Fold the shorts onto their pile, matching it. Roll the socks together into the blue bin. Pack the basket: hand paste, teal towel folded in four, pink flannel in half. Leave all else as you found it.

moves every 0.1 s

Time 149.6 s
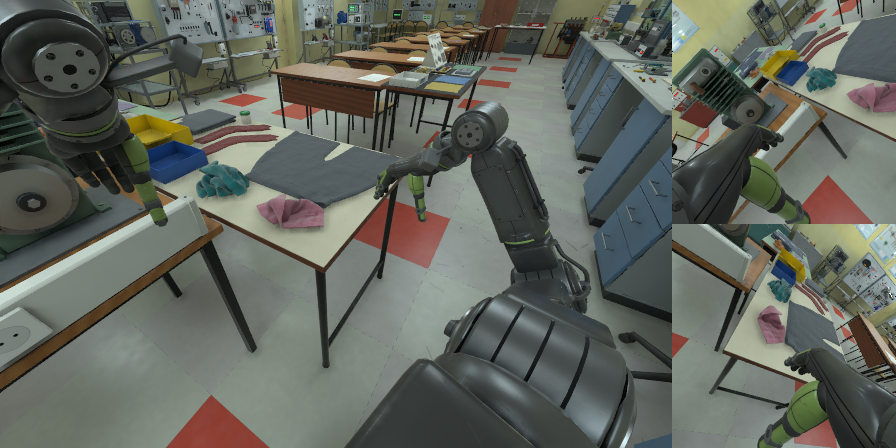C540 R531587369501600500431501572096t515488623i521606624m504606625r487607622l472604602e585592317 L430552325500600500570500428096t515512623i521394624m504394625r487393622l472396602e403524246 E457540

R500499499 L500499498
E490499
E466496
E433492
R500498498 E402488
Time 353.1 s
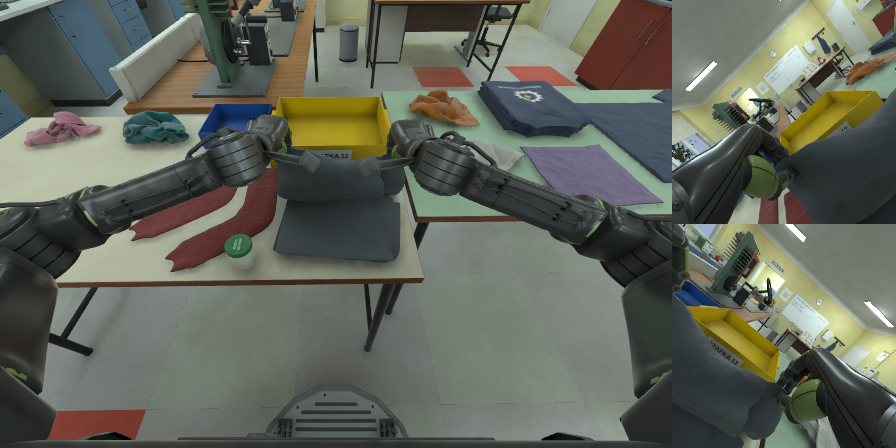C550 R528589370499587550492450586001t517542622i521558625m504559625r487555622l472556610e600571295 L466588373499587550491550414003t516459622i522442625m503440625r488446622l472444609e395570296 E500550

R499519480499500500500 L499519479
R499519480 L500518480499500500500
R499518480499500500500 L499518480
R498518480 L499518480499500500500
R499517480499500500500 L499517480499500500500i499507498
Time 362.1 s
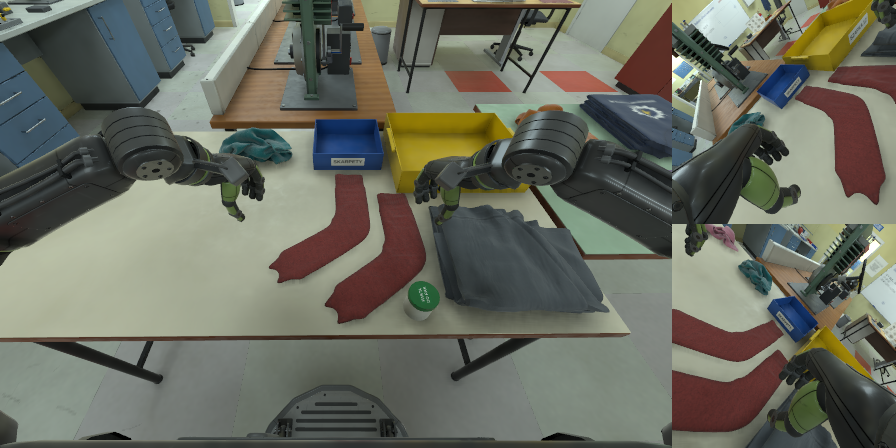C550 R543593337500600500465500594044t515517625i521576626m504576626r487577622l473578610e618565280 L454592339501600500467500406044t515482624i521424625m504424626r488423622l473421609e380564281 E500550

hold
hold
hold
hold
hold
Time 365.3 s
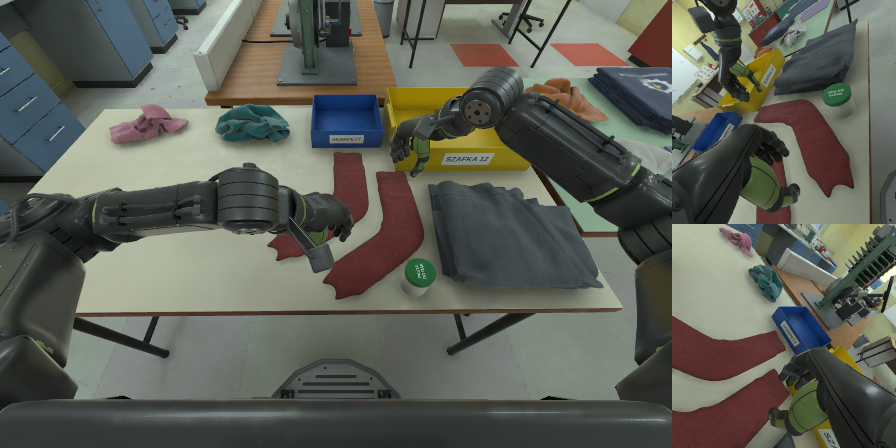C554 R535601364500600499447501585039t515520624i521574626m504574625r487575622l473577610e604569294 L494606314501600501428501431040t515481624i521425625m504426625r488425622l473423609e400575298 E500554

R496517517500497500500 L519515485500508500500
R496523516501497500500 L518517486500507500500
R496529515501497500500 L515519487500506499500
R497531511500498500500 L510519491500504499500
R498529507500499500500 L506519495500503500500
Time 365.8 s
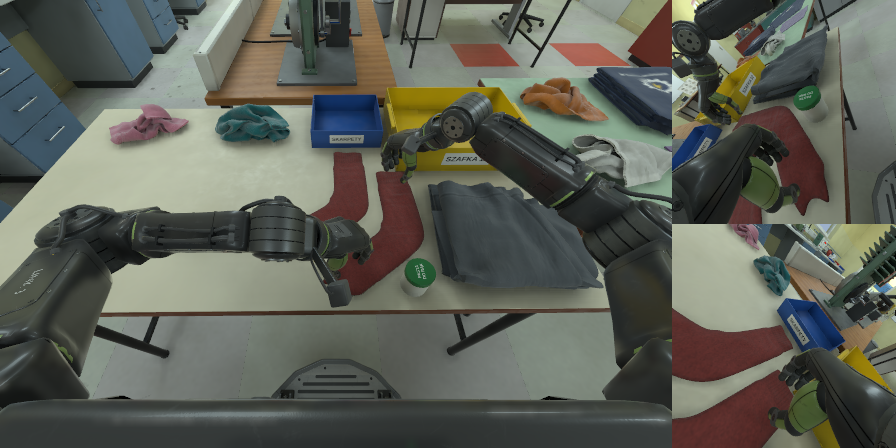C554 R533616372500600499443501582039t515520624i521574626m504574625r487575622l473577610e598574297 L502616308501600501420501439040t515481624i521425625m504426625r488425622l473423609e407582299 E500554

R498526503501499500500e496509499 L503519497500502500500
R499523501e498507498 L500518499
R499513500 L499511499
R499503499
hold
hold
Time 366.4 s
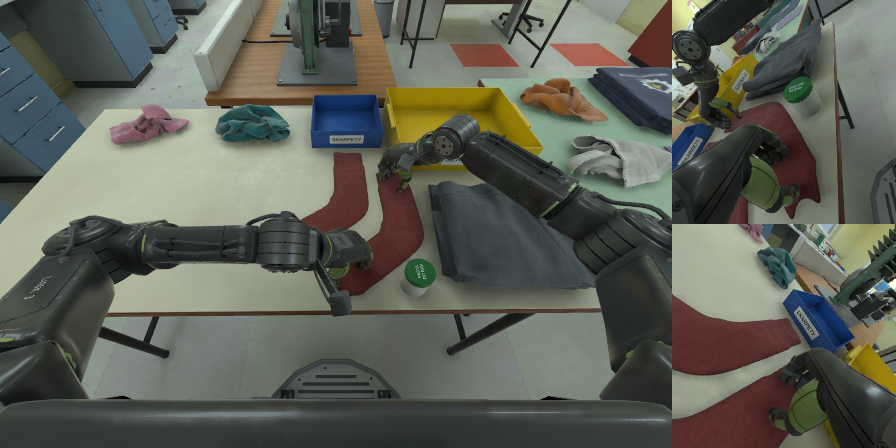C554 R533625373500600500442500581039t515520624i521574626m504574625r487575622l473576610e596578296 L503623308501600501420501440040t515481624i521425625m504426625r488425622l473423609e407586297 E500554

hold
hold
L499499500
R499498499
hold
L499499499
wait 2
R499500499
R499501500 L499501499
R499501499 L499502499
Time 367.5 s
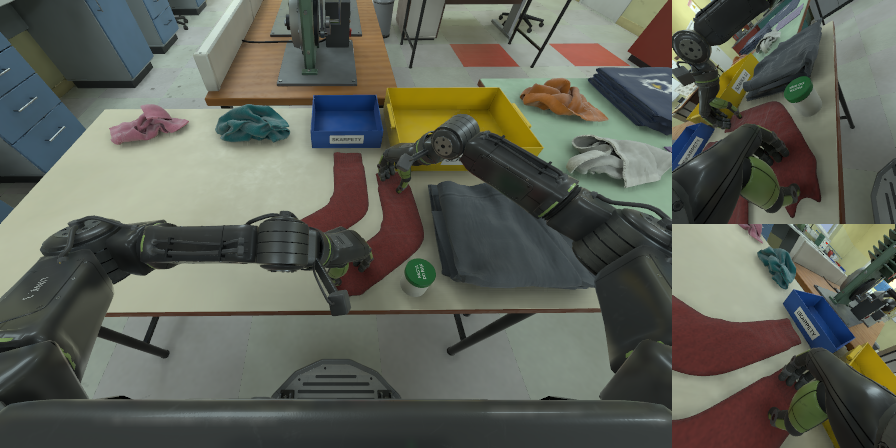C554 R533625373500600500442500581039t515520624i521574626m504574625r487575622l473576610e596578296 L503623308501600501420501440040t515481624i521425625m504426625r488425622l473423609e406586297 E500554

R499501499 L500502499
R500502499 L500502499
R500502499 L500502499
R500502499 L499503500
R500502499 L499503500
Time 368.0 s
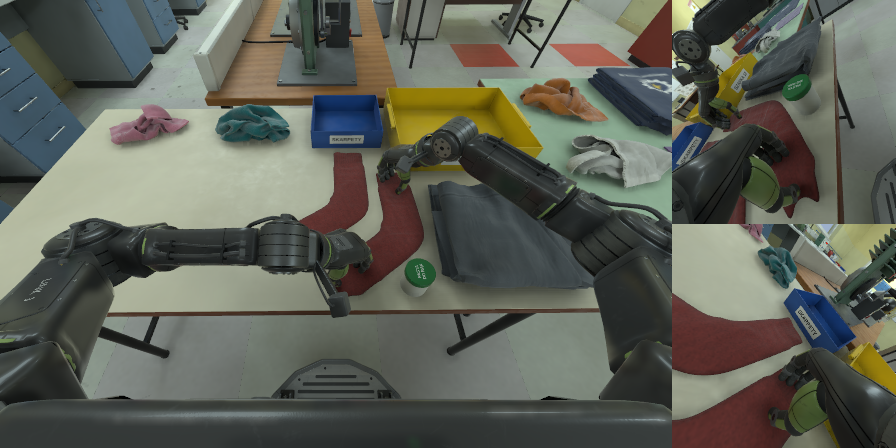C554 R533626373500600500442500581039t515520624i521574626m504574625r487575622l473576610e596579296 L503624308501600501420502440040t515481624i521425625m504426625r488425622l473423609e406587296 E500554

L499503499t500499500m500499500
R500503500t500499500
Li500501500
hold
Ri500501500m499501500 L500502500
hold
Li501500500
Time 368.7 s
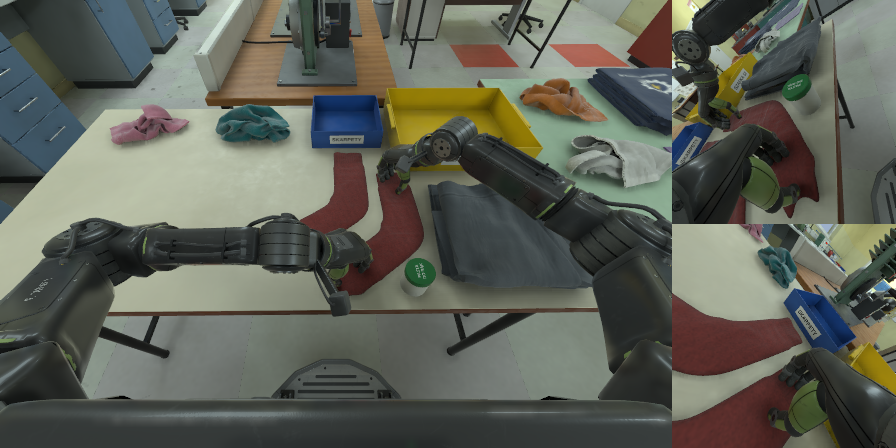C554 R533626373500600500442500581040t515519624i521574625m503574625r487575622l473576610e596579297 L503624309501600501420501440040t515481624i521426625m504426625r488425622l473423609e407587297 E500554

Rm500501500 L499502499t500499501
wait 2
Rt500503500i500498500m500498500r500497500l500498500 Lt500497500i500503500m500502500r500503500l500503500
R500502499t500506499i500497499m500499500r500494500l500495500 Lt501493499r500507500l500506500
Rt501513498i500494499m500497500 L499502500t501486497i499507499m500504499l500506500
Rt501518496i500491498m500496499l500496500 Lt502481496i499509498m500505499r500505500l500505500
Rr500498500l500497500 Lr500503500l500503500
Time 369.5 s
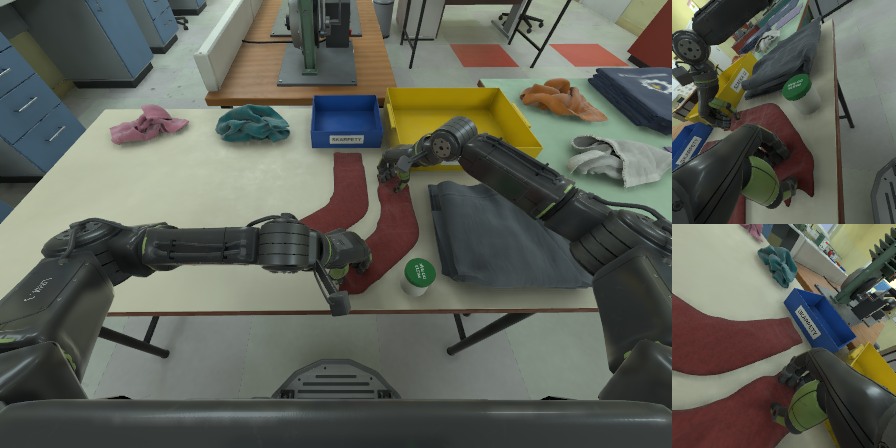C554 R533626373500600500442500581025t516529623i521568624m504571624r487569622l473572610e596579297 L503624309501600501420501440023t516469623i521432625m504430624r488432622l472429609e406587296 E500554

Rt500510498i500493499m500496500r500497500l500496500 Lt501490498i500507499m500504500r500503500l500503500
R500501498t500505499i500495500m500496500r500496500l500496500 Lt500496499m500503500r500503500l500504500
R500502498t500503500r500496500l500496500 L500501498t499501500i500502500r500504500l500504500
Rt500500501m500498500r500496500l500496500 L500502498t499504502r500504500l500504500
Rt499497502i500500501m500499501r500496500 Lt499506502i500499501m500500501
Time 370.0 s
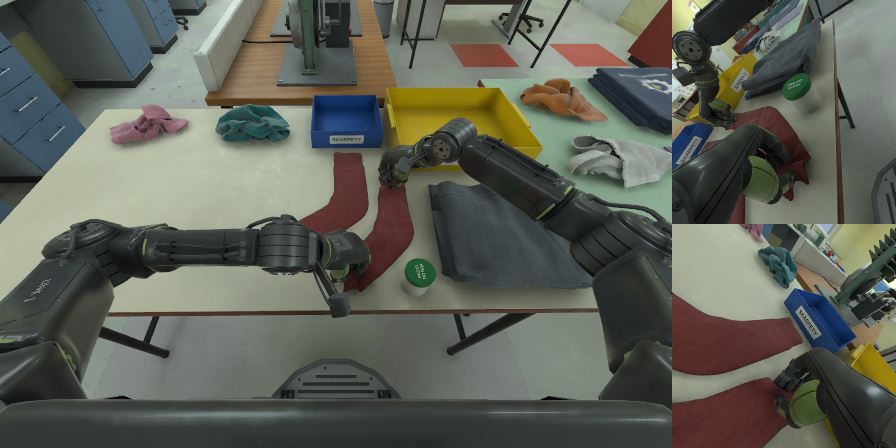C554 R533626373500600500442500581009t516539621i521561624m504565623r487564622l472566610e596579296 L503625309501600501420502440011t516462621i521437624m504435624r488437622l472435609e406587296 E500554

R501502499t499495502i500501501l500497499 L499502499t499506502i500498501
R501503499t499495502r500497500l500497500 Lr500501500l500501500
Rl500498500 Lt500504501r500501500l500501500
Rt500495501i500502501m500500501r500500499l500500501 Lt500504501r500499500l500500501
R501503499t499495502m500498501r500503500l500503500 Lt500504502i500500501m500502501r500498500l500498500
Rt500499501i500501501m500501501r500500499l500500499 Lt500499500i500499500m500500501r500500499l501500500
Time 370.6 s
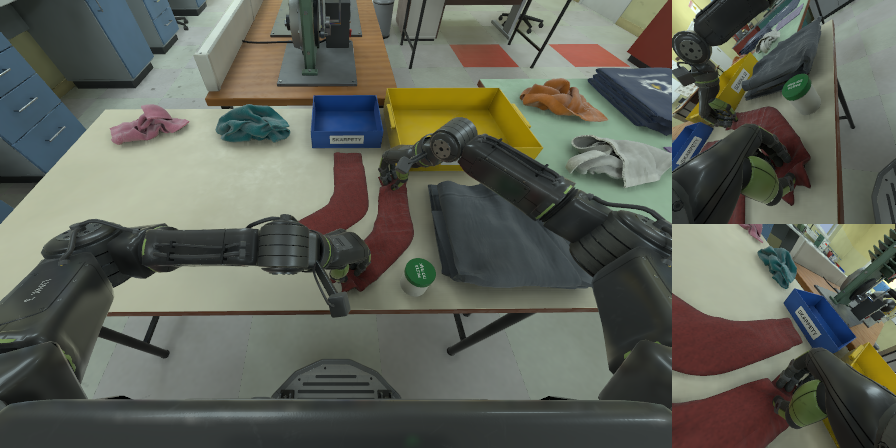C554 R533626374500600500442500581012t516535623i521561624m504564624r487561621l472563610e596579297 L503625309502600501420502440015t515466623i521437624m504435624r488438622l472436610e406587296 E500554

Rt500507499i500498500m500499500r500499500l500499499 Lt501492499i500503500m500501500r500501500l500501500
R501503498t501512496i500494498m500498499r500497500l500497500 L499502499t501486496i500506498m500503499r500503500l500502500
Rt501512496
R500502499t501509497i500495499m500497500r500498500l500498500 Lt501491497i500506499m500503500r500502500l500502500
Lm500502500r500502500l500502500
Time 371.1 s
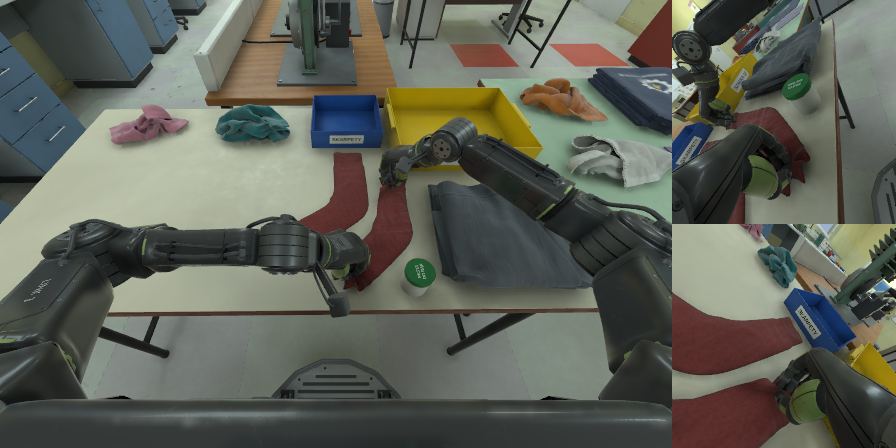C554 R533626373500600500442500581001t516543621i521557624m504561624r487559621l472560609e596579296 L503625309501600501420502440000t516455620i521441624m504440624r488441622l472438609e406587296 E500554

L499502499l500502500
R500502498t500508498i500495499m500498500r500498500l500499500 Lt501495499i500505499m500502500r500502500l500502500
Rt500507498l500498500 Ll500502500
Rr500498500 Lm500502500r500502500
Rt500509496i499493498m500497499r500498500l500498500 Lt501494498i500506498m500502500r500502500l500502500
Li500507498m500502500
Lt501493497
Lm500502499r500501500l500501500
L500502498
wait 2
Lm500501500
R501501499 L499501499
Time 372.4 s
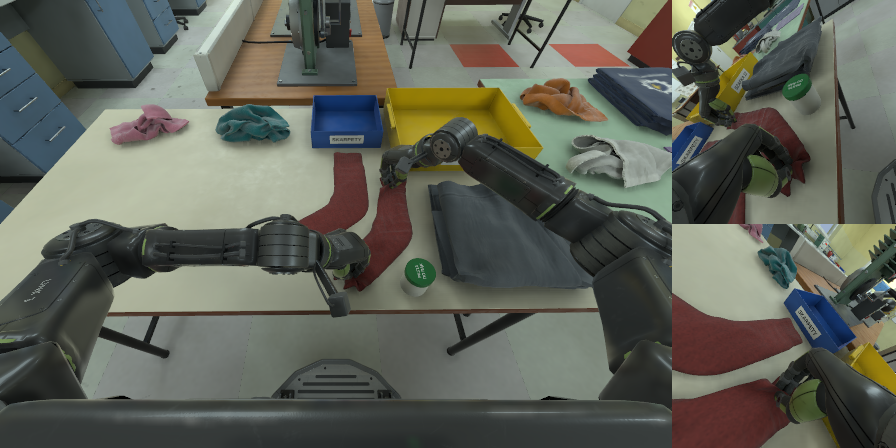C554 R533626373500600500442500581001t516542622i520557625m504559624r487555621l472558609e596579296 L503625309502600501420502440000t516454621i521442625m504443623r488445622l472443609e406587296 E500554

R500493496 L499493501
R499482493l500499500 L500483503i499508498
R497474492t501510497 L501475506500501501500m500501500r500501500l501501500
R496473493 L500474506
R494477496 L500477508500500501500t501492497m500501500
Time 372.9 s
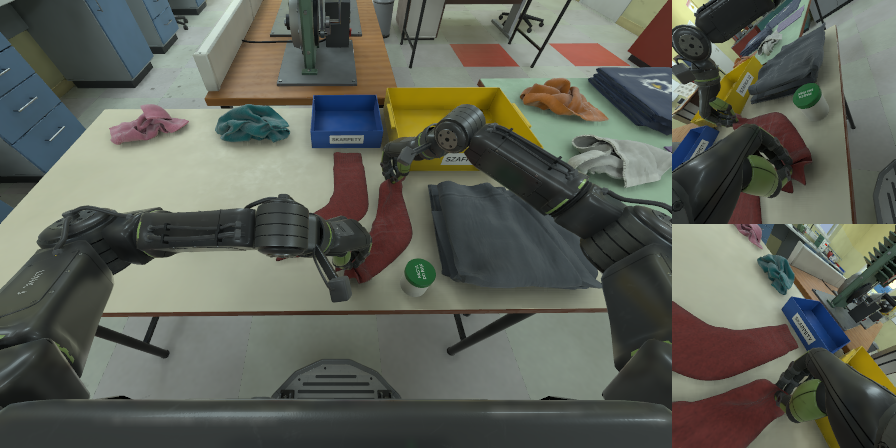C554 R532617370500600500442500582000t516543622i521558625m504559624r487555621l472557609e598576296 L503616311500600500419500441000t516454621i521442625m504444624r488445622l473443609e407582299 E500554

R492481498t501510496i500492497m501497499r500499500 L499482509499500501500i500508497l500501500
R489487501i500491497l500499500 L495487511m500501500
R486491505 L489491513r500501500
R481493510r500499500 L481493515
R477494515 L475495516
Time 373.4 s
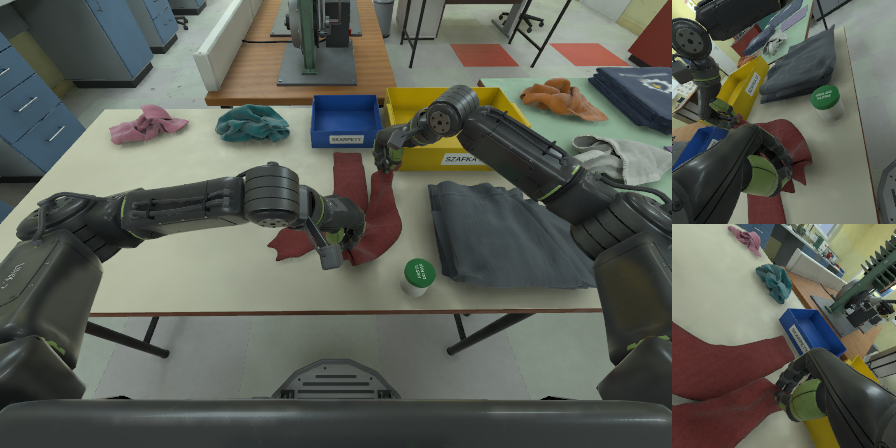C554 R525611373500600500442500582000t517543622i521558625m505558624r487554621l472556609e593573301 L498610317499600499419499441000t516454621i521442625m504444624r488446622l473444609e404577300 E500554

R475496517500500500500 L471496516m500501499
R476497517 L471497516
R478498516 L474499515
R480502513 L479502513m500501500
R483507512 L482507511
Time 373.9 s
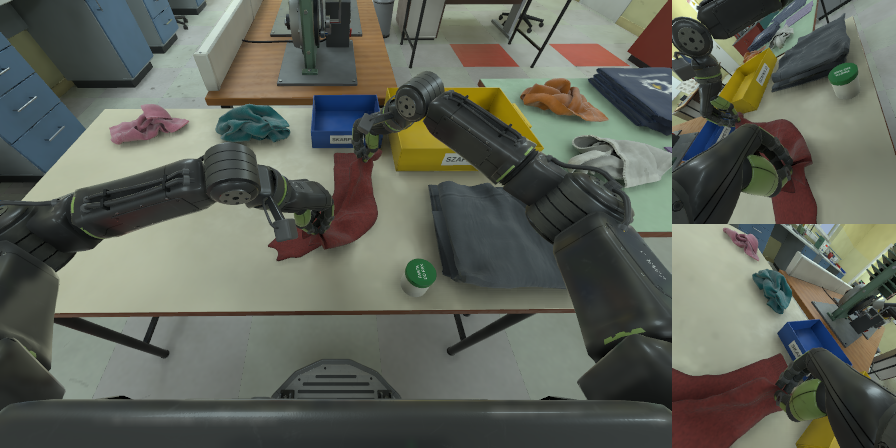C554 R513611382500600499442501582000t517543622i521558625m505558624r487554621l472556609e579572308 L485609326500600499419499441000t516454621i521442625m504445623r488447622l473444609e392574292 E500554

R485511511 L483512510
R486515510 L484515509
R486518509 L485517508
R488518508 L487519507
R490517507 L489518506501500501500
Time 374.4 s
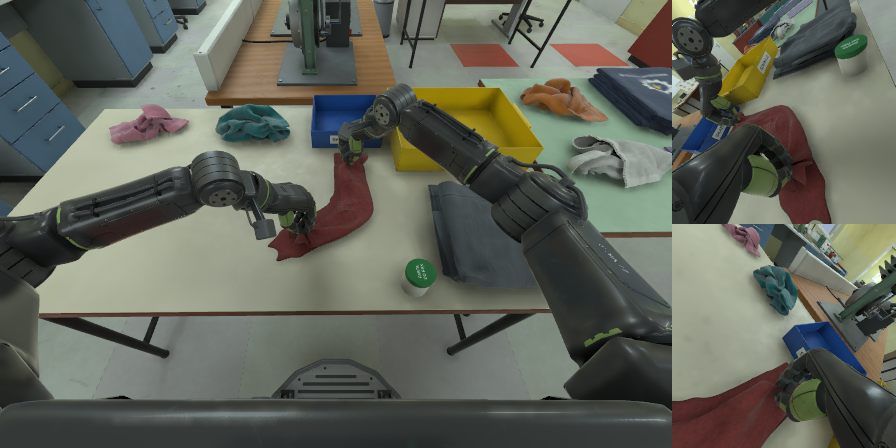C554 R505619387500600499442501582000t517543622i521558625m505558624r487554621l472556609e568575310 L476618331500600499419499441000t516454621i521442625m504445624r488447622l473444609e387576286 E500554

R494511504 L494511504
R498504500 L498503501
hold
L501499499
hold
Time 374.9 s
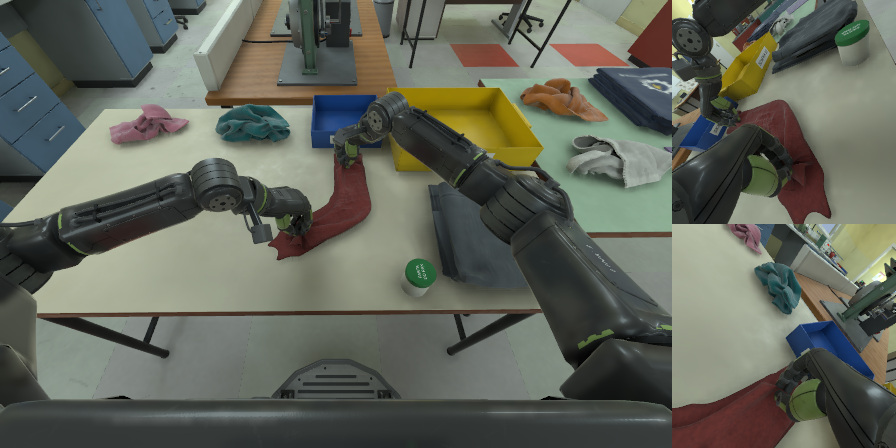C554 R503623388500600500442501581000t517543622i521558625m505558624r487554621l472556609e566576310 L474621332499600500419499441000t516454621i521442625m504445624r488447622l473444609e386576285 E500554

hold
L501499499
R502499500 L502499499e500497502
hold
R501498499
hold
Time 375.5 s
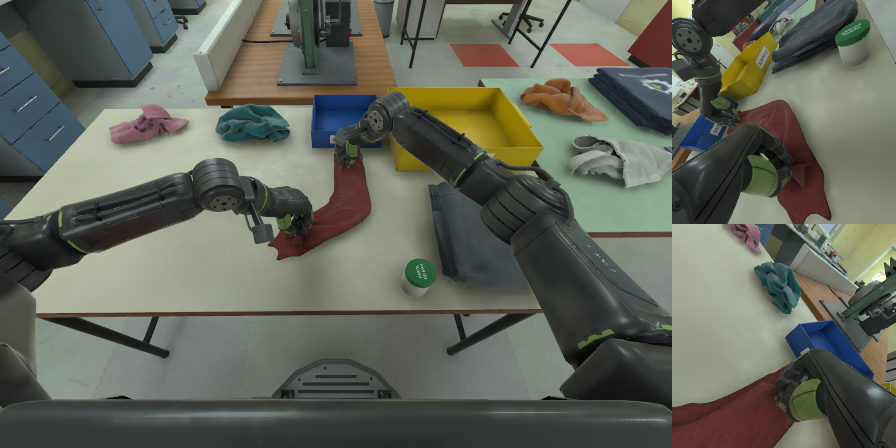C554 R504623389500600500442500582000t517543622i521558625m505558624r487554621l472556609e566576310 L475621332499600500419499441000t516454621i521442625m504445624r488447622l473444609e387576286 E500554

hold
R501499499
hold
R499500500 L498501501500500499500
R496501500 L496503502500499499500
R496500500 L497503502
L499501500
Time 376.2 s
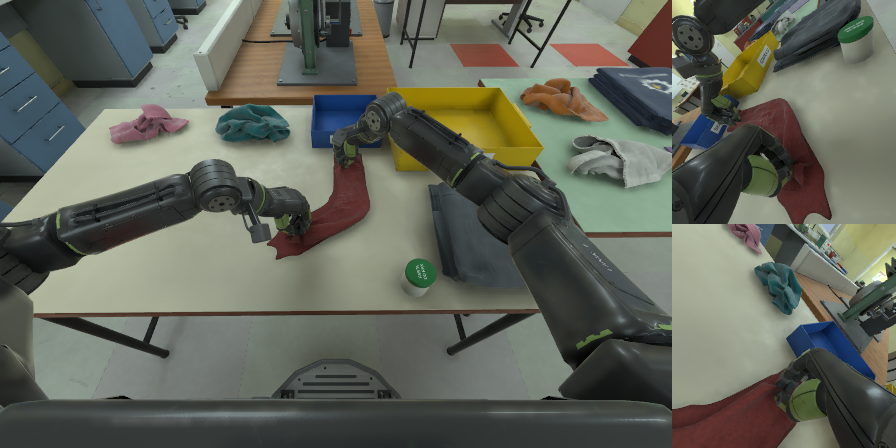C554 R503623389500600500442501582000t517543622i521558625m505558624r487554621l472556609e564576311 L473622333500600500420500440000t516454621i521442625m504445624r488447622l473444609e386576285 E500554

hold
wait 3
Rt500505498i500495498m499500500r500503500l500503500 Lt500497499i499505498m500498500r500497500l500497500
Rt499493501i500503500m499505501r500509500l499508501 Lt500509502i500497500m500492501r500491500l500493500
Rt499485502i500508500m500508501l500511500 Lt499518503i500491501m500488502r500489500l501491500
Rt499483502i500510501m500508501r500510500 Lt500520503i500490501r500488500l500492500
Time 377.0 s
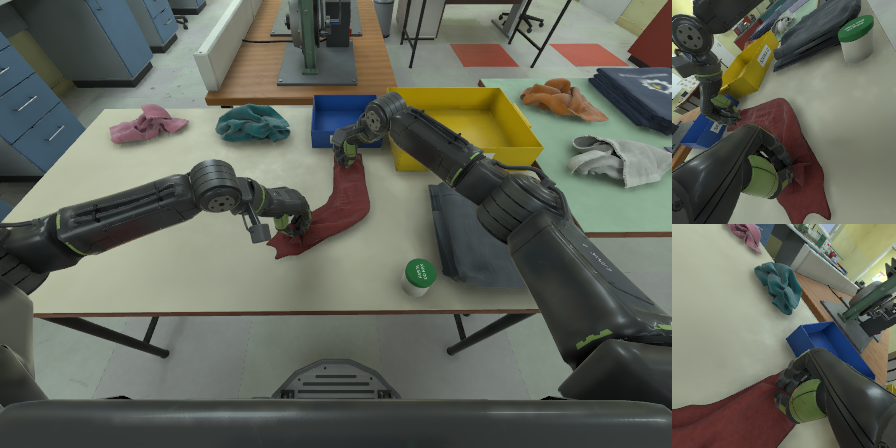C554 R503623389500600500442501582008t516538623i521560625m504562625r487561621l472563610e564576311 L473622333500600500420500440007t516461623i521440625m504438625r488439622l473438609e386576285 E500554

Rr500507500l501507500 Lt499513502l500492500
Ri500503500 Lt500505500m500498500r500496500
Rt500499500l500503500 Lt500501500
hold
hold
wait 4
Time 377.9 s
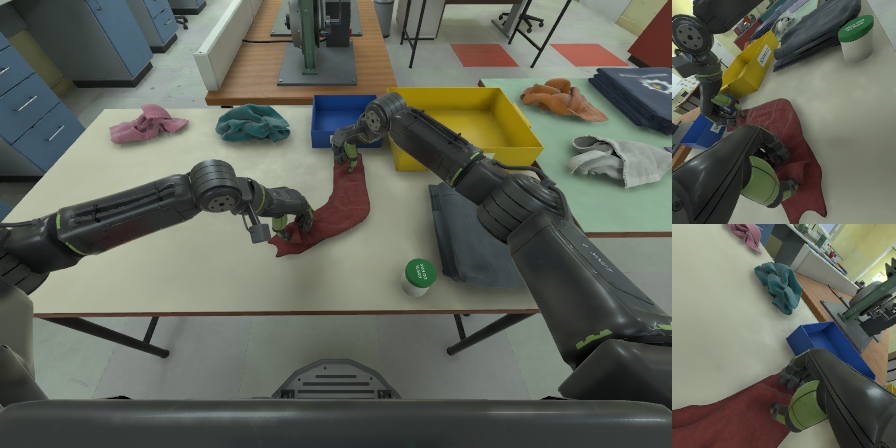C554 R503623389500600500442501582025t515527624i521567625m504568625r487568621l472570609e564576311 L473622333500600500420500440026t515474625i521433626m504433625r488432622l473431609e386576285 E500554

R501497499t500498500i500501500m500501500r500501500l500501500 L501497499l500499500
R501486498t500495500i500505500m500505500r500505500l500505500e504492501 L501489499t500505500i500495500m500495500r500495500l500495500
R502474497500500501500t500494500i500506500m500506500r500506500l500506500e507486503 L500482499
R504469495t500494500i500506500m500506500r500506500l500506500 L499480498l500496500
R506470493m500503500 L499483498
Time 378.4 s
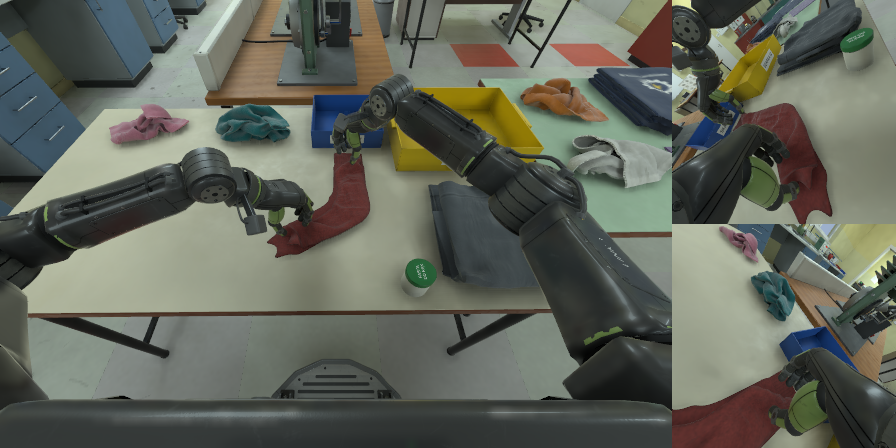C554 R504613388500600500442500582038t515521624i521574625m504574625r487574622l472576609e567571311 L473615333500600500420500440035t515478625i521428626m504428625r488427622l473426609e385573285 E500554

R507474491 L499490497
R510477489500501500500 L498495497
R514480486500502500500 L497497496
R518480483500502500500 L496497495
R522481479500502500500 L496498494
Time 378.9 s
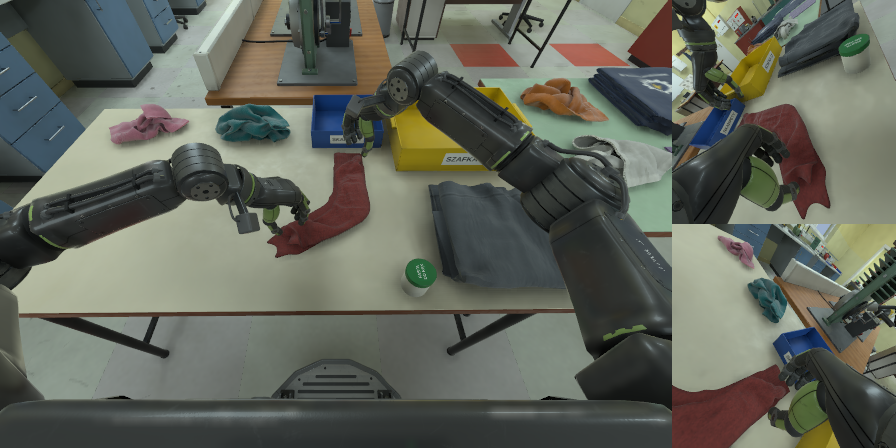C554 R511602381500600500444500583040t515519624i521574625m504574625r487575622l472577609e577568310 L471613331500600500420500440036t515479625i521428626m504428625r488427622l473425609e384572284 E500554

R525483475500502500500 L496498494
R527487473500502500500 L495498493
R529488472500502500500 L494498493501501499500
R531490470499502500500 L493499493
R531493469499502500500 L493499492500500500500
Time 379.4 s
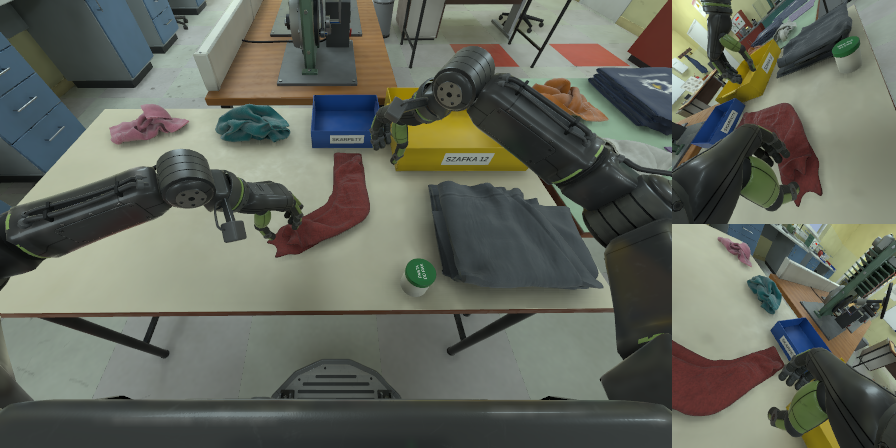C554 R526595366500600501448499585040t515519624i521574625m504574625r487575622l472577609e595567301 L468613328501600501419501441036t515479625i521428626m504428625r488427622l473425609e380571280 E500554

R531496470e533497475 L493499492
R528498473499501500500 L494499493
R517499483 L497499496
R506499494
hold
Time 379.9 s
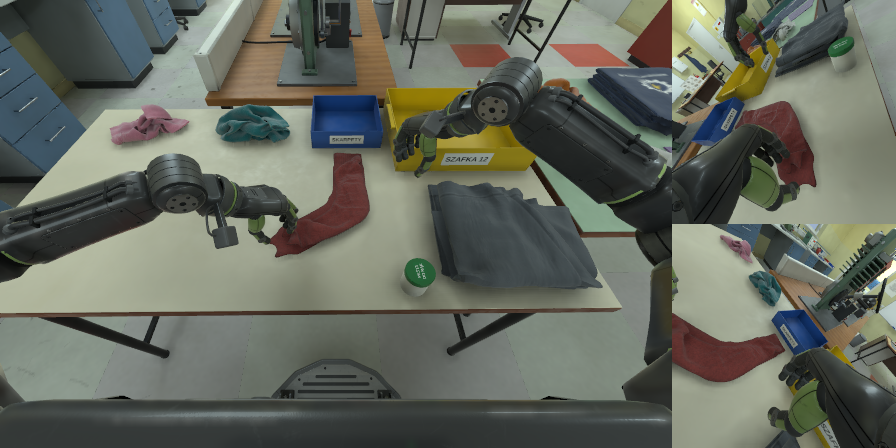C554 R536595358499600500449500586040t515519624i521574625m504574625r487575622l472577609e607567292 L466613326501600500419501441036t515479625i521428626m504428625r488427622l473425609e378570277 E500554

hold
hold
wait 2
L499499498
hold
hold
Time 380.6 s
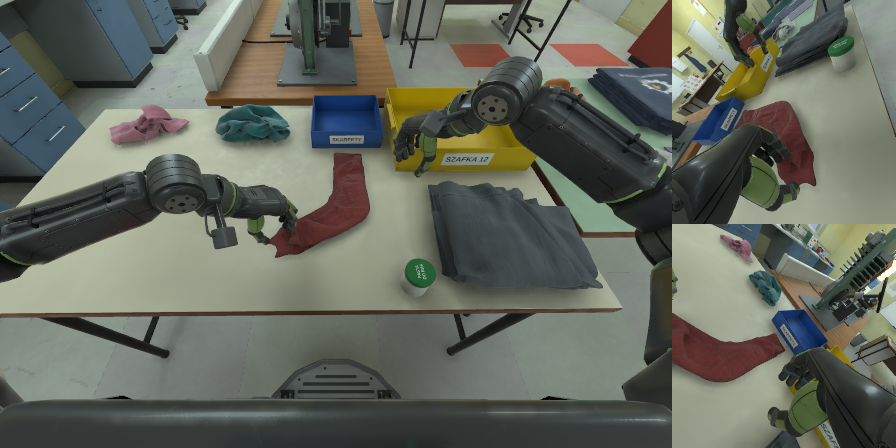C554 R536595358499600500449500586040t515519624i521574625m504574625r487575622l472577609e607567292 L465613326501600500419501441036t515479625i521428626m504428625r488427622l473425609e378570277 E500554

hold
L500505500
L501512501
L501514502
L500515501
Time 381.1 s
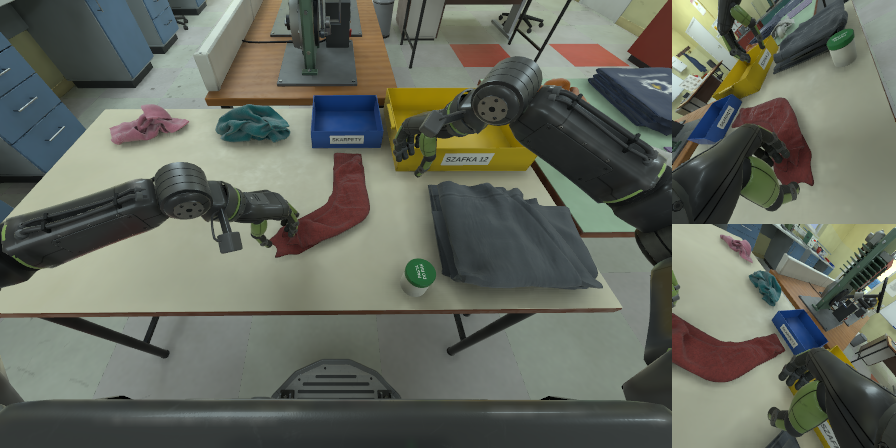C554 R536595358499600500449500586040t515519624i521574625m504574625r487575622l472577609e607567292 L466618327501600500419501441036t515479625i521428626m504428625r488427622l473425609e378572277 E500554

L500515501501500500500
L500513501
L500508500
hold
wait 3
L500500499
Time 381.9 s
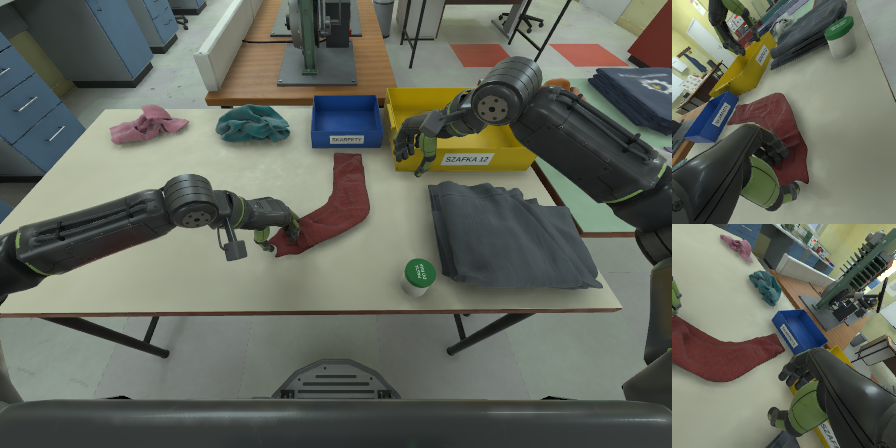C554 R536595358499600500449500586040t515519624i521574625m504574625r487575622l472577609e607567292 L466623327501600501419501441036t515479625i521428626m504428625r488427622l473425609e379574276 E500554

L500501499
L500502499
L500502499
L500502499
hold
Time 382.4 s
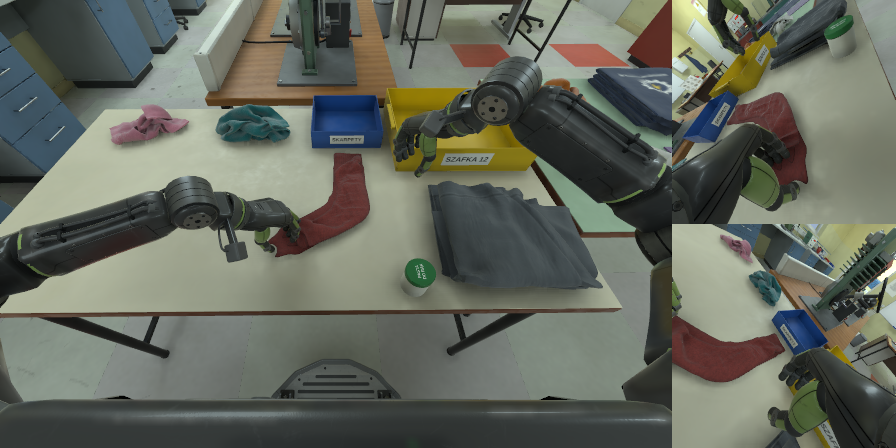C554 R536595358499600500449500586040t515519624i521574625m504574625r487575622l472577609e607567292 L466624327501600501419502441035t515479625i521428625m504428625r488427622l473425609e379575276 E500554

Li500499500
Lt500496500i500501500m500501500r500507500l500506500
Lt500491499i500504500m500502500
Lt500497500i500501500m500501500r500505500
Lt500493498i500505499m500502499r500503500l500503500
Lt500501500i500501500m500500501l500502500
Lt500495499i500504500m500501500
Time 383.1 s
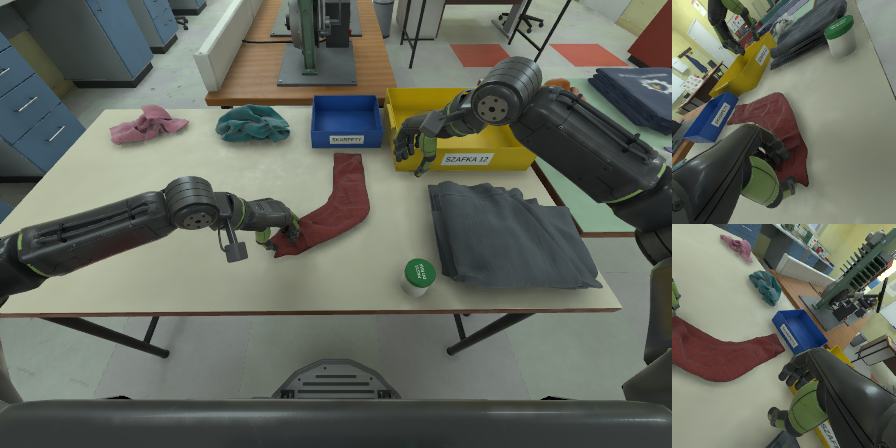C554 R536595358499600500449500586040t515519624i521574625m504574625r487575622l472577609e606567292 L466624327501600501419502441026t515472624i521431625m504430625r488435622l472433609e379575276 E500554

L500501499t501492498i500505499m500502500
Lt500501500i501500500m500501500r500501500l500501500
Lt500497500i500502500m500502500r500502500l500502500
L499501499t499504501i500499500m500499500
Lt500497500i500502500m500501500r500501500
Lt500502501i500503500m500504500
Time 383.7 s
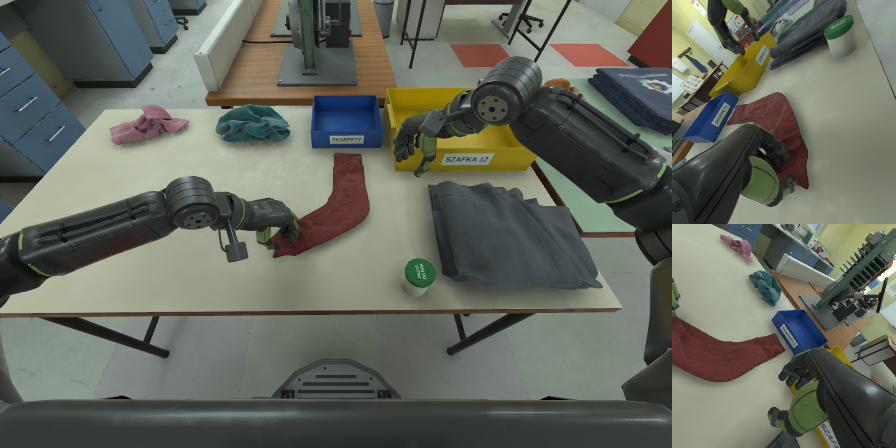C554 R536595358499600500449500586040t515519624i521574625m504574625r487575622l472577609e606567292 L466624327501600501419502441020t515468623i521434625m504432625r488437622l472435609e379575276 E500554

Lt500501501i500503501m500504501r500499500
Lt500503501i500500501m500501501r500501500l500501500
Lt500495499i500501500m500499500r500502500l500502500
L499502499t500499500m500501500
Lt500496499i500503499r500504500l500504500
Lt500500501i500504500m500504500r500501500l500501500
Lt500499500i500501500m500499500r500502500l500502500
Lt501493498i500503499m500501499
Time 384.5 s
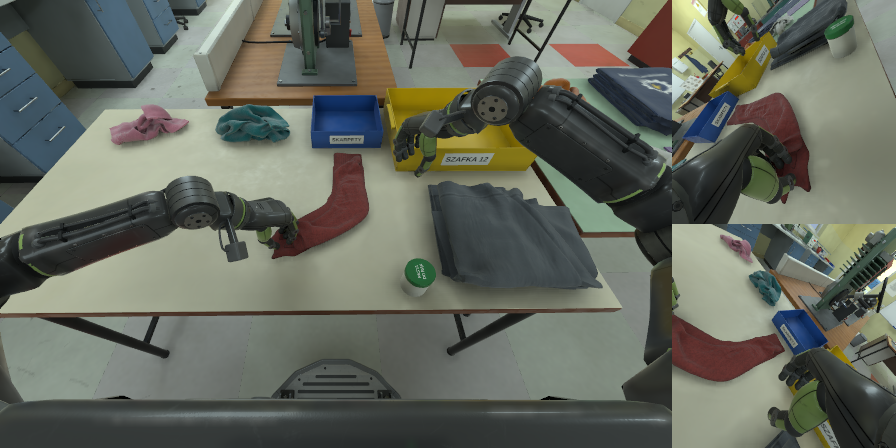C554 R536595358499600500449500586040t515519624i521574625m504574625r487575622l472577609e606567292 L466624328501600501419502441014t515467624i521438625m504438625r488440622l472438609e379575276 E500554

Lt500499500i500501500m500501500r500503500l500503500
Lt500494499i500503500m500502500
Lt500492498i500505499m500503500
Lt499503501i500500501m500501501r500497500l500497500
Lt500501500i499500500r500501500l500501500
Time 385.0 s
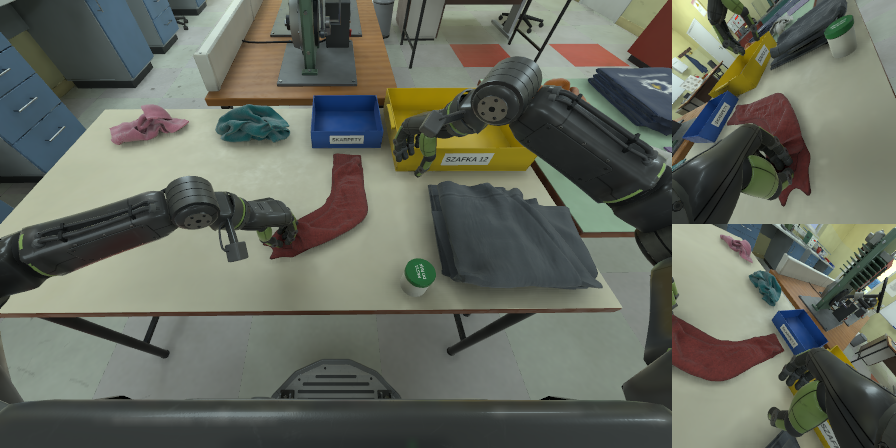C554 R536595358499600500449500586040t515519624i521574625m504574625r487575622l472577609e606567292 L466624328501600501419502441003t516459622i521442624m504440624r488442622l472440609e379575276 E500554

Lt499505502i500501501m500502501r500499500l501500500
Lt500498500i500499500m499500500r500503500l501503500
Lt500501501i500501501m500502500r499500500l501500500
Lt501496499i500501500r500504500l500503500
Lt500502501r500499500l500499500
Lt500497499r500503500l500503500
Lt500498501i500504501m500504501r500505500l500505500
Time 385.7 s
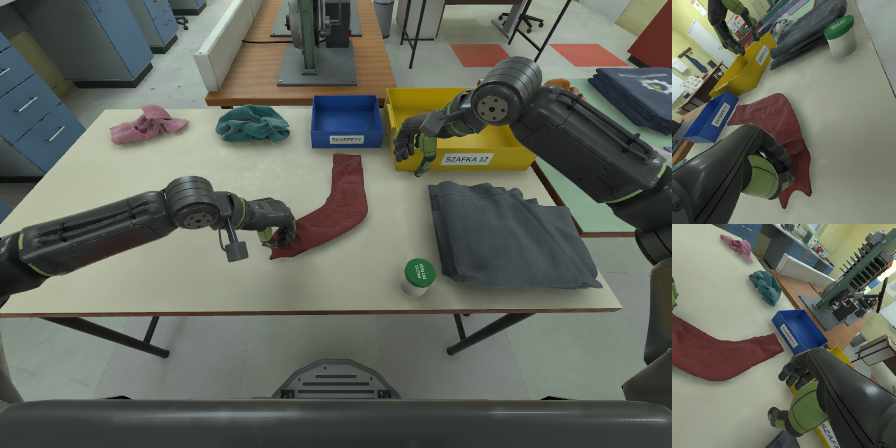C554 R536595358499600500449500586040t515519624i521574625m504574625r487575622l472577609e606567292 L466624328501600501419502441004t515462624i521443625m504442625r487444622l473442609e379575276 E500554

Lt500496500m500504500
Li500505500m500505500r500506500l500506500
L499502498t500496501i500507499m500506500r500505500l500505500
Lt500496500i500507498
Lt500495500m500505500
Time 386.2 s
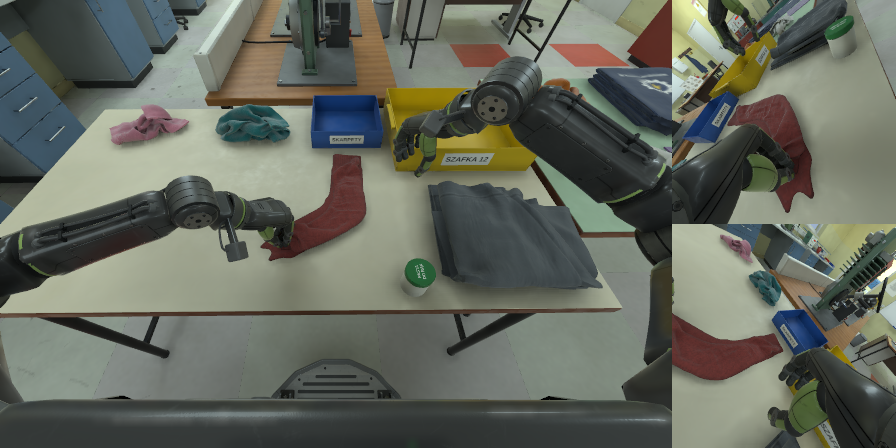C554 R536595358499600500449500586040t515519624i521574625m504574625r487575622l472577609e606567292 L466624328501600501419502441000t515459626i521448626m504450626r487452622l472450610e379575276 E500554

Lt500495498i500504499m500501499
L499501499t501489496i499506498m500502499
Lt502484494i499509497m500503498
Lt502483493i499510496
Lt502484494
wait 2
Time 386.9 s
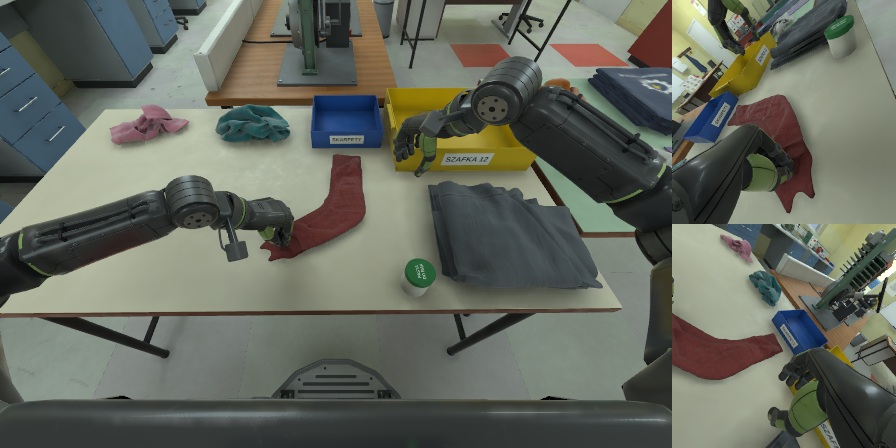C554 R536595358499600500449500586040t515519624i521574625m504574625r487575622l472577609e606567292 L466624328501600501419502441000t514456624i522449626m504451625r487453622l472451610e379575276 E500554

hold
L499497499500500499500
L499495498501500498500
L499493498502500498500
L499493498501500498500
L499495499
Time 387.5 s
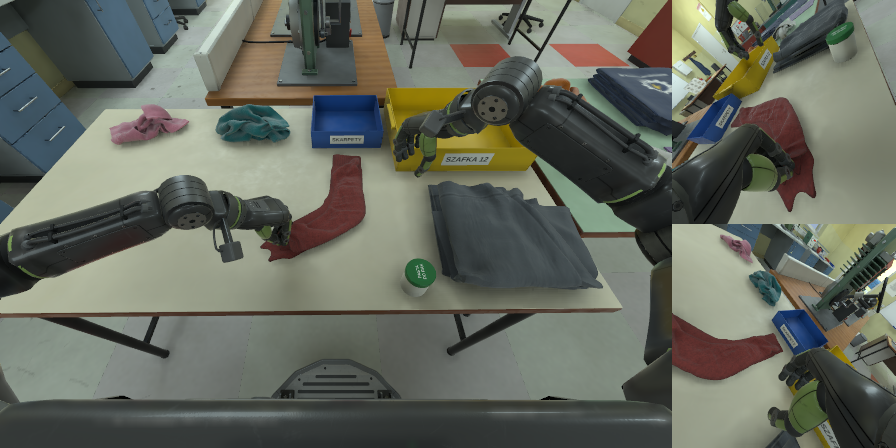C554 R536595358499600500449500586040t515519624i521574625m504574625r487575622l472577609e607567292 L465622327504600503420505441000t514456624i522449626m504451625r487453622l472451610e378574275 E500554

hold
R500499499
Lt501497499i499503499m500499500r500496500l500496500
Lt500500499i499501499
hold
Lt500498499i500502499
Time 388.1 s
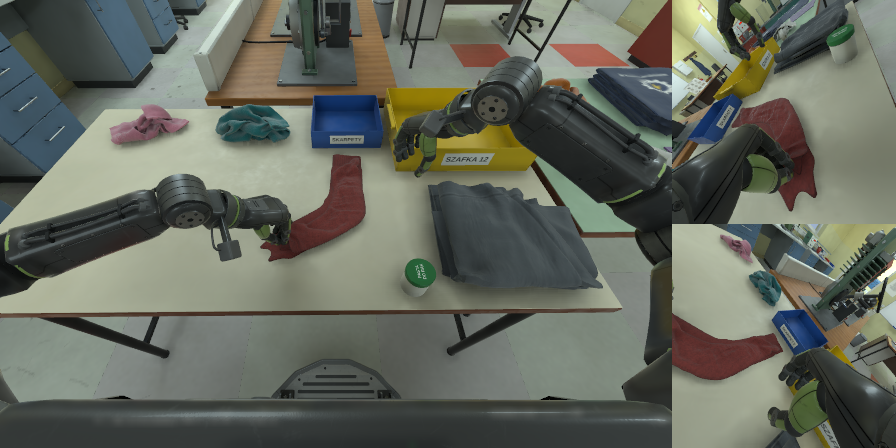C554 R536595358499600500449500586040t515519624i521574625m504574625r487575622l472577609e607567292 L465621327504600502420505441000t514458624i521448626m504450625r487449622l472448610e377574275 E500554

Lt501496499i500503499
Lt501501500i500498501m500495501r500495500l499495500
L500499499501500499500t500513501i501487501m500485501r500485501l499490501
Lt500522500i500481500m500479502r500482500l500481500
L499499498t500521500i500481499m501486499r501486500l501481500
L499499498501499500500m500488499r501491499l501487499
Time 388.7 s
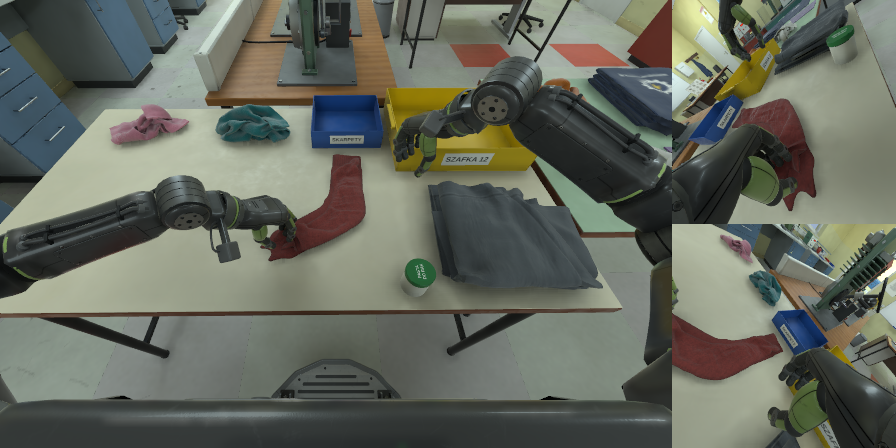C554 R536595358499600500449500586040t515519624i521574625m504574625r487575622l472577609e607567292 L465621327505600503420506441029t515475625i522431626m504432626r487432622l472430610e377574274 E500554

L500500499501499499500i499494499m500494499r500493500l501493499
L500500499501500499500
L499499499
hold
L499499499501500499500
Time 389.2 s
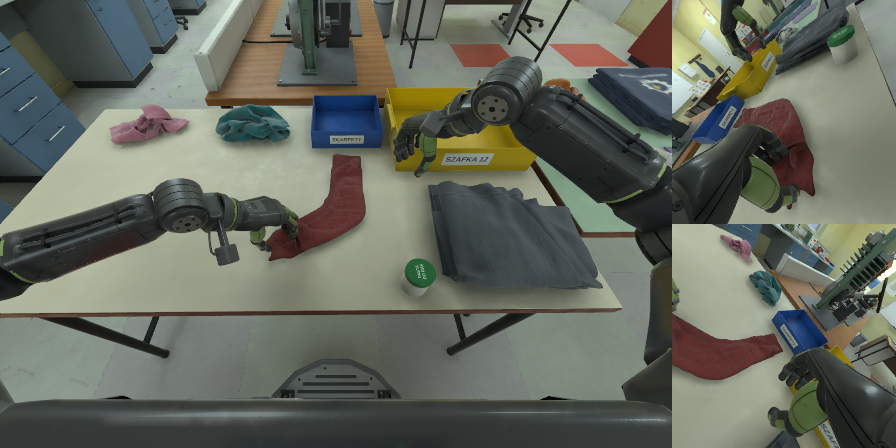C554 R536595358499600500449500586040t515519624i521574625m504574625r487575622l472577609e607567292 L465621327506600504420507440040t515481624i521426625m504426625r487426622l473423609e377574273 E500554

hold
L500500498
hold
hold
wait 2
L500500499
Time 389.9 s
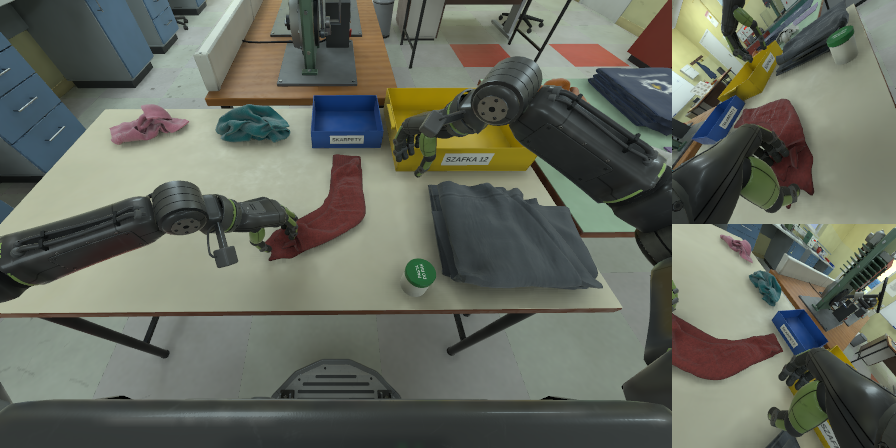C554 R536595358499600500449500586040t515519624i521574625m504574625r487575622l472577609e607567292 L465622327507600505420509441040t515481624i521426625m504426625r487426622l473423609e376574272 E500554

L500502500
L501505500
L501506499
L500505499
L500503499
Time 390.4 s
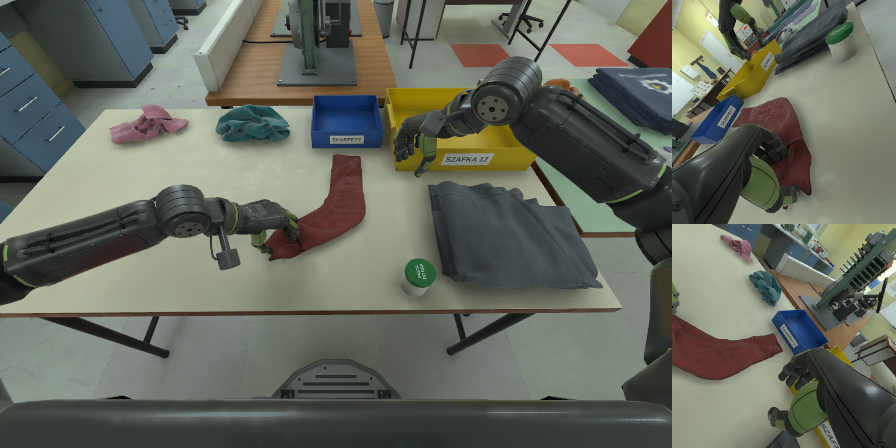C554 R535595358499600500449500586040t515519624i521574625m504574625r487575622l472577609e607567292 L465624327507600505420509441040t515481624i521426625m504426625r487425622l473423609e376575272 E500554

hold
hold
Lt501499500
hold
L499502499i501500501m501500500
hold
L500501499
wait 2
Li500500499
Lt500498500i500504499m499501500r500507500l500507500
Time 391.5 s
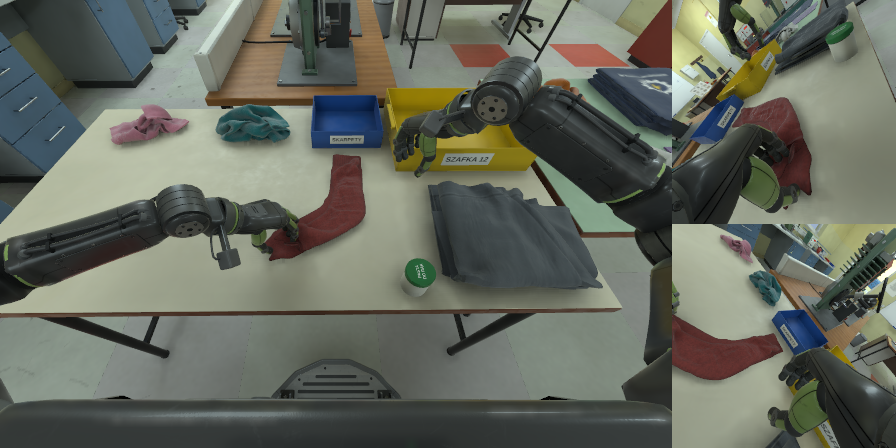C554 R535595358499600500449500586040t515519624i521574625m504574625r487575622l472577609e607567292 L465624327507600505420509441040t515481624i521426625m505426625r487425622l473423609e377575272 E500554

L500502499t501492499i499506499m499502499
Lt501486498i499509499m500504499l500506500
Lt501482496i499509498m500504499
Lt501490498i500507499m500503500r500503500l500503500
L499501499t501492498i500507499m500504500r500504500l500504500
